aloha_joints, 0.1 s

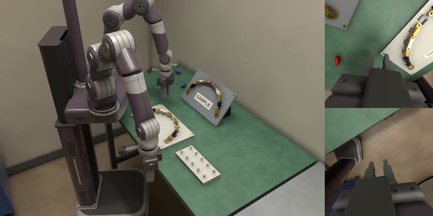R joints 57 21 25 108 0 27 -70, 249 -480 952, 0 0 -100, 22 -97 0, 26. L joints -16 12 39 113 3 16 -20, 337 106 924, 0 -1 -100, -55 -84 1, 26. Torso joints 745. Base. Camera 267 -1169 1753, 4 81 -59, 100 -4 1
[-0.279, 0.204, 0.682, 1.966, 0.047, 0.287, -0.345, 0.28, 0.994, 0.360, 0.438, 1.877, -0.003, 0.468, -1.218, 0.27, 0.745, 0.000, 0.000, 0.000]

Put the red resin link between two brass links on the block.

[-0.055, 0.199, 0.683, 1.982, -0.018, 0.279, -0.550, 0.28, 0.995, 0.361, 0.438, 1.876, -0.004, 0.467, -1.217, 0.27, 0.745, 0.000, 0.000, 0.000]
